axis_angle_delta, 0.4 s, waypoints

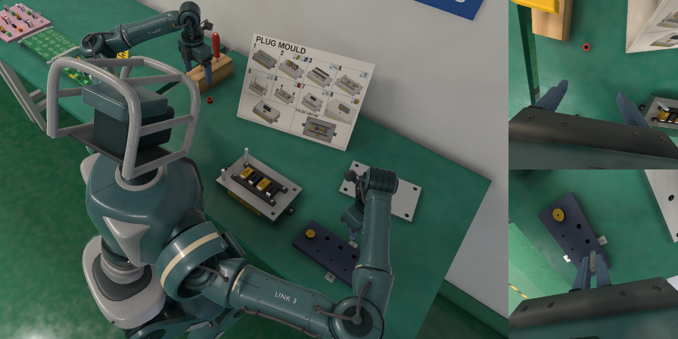R 438 -314 121, -1 -1 -100, 100 1 -1, 11. L 382 394 188, 3 0 -100, 22 -98 1, 90. Base. Camera -48 -517 944, 37 49 -79, 82 -57 2

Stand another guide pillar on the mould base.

right position: -0.1 14.1 0.3; rotation: 0.18 0.93 0.31 0.3; gripper: 0.0
left position: 0.0 0.0 0.0
base: 0.0 0.0 0.0
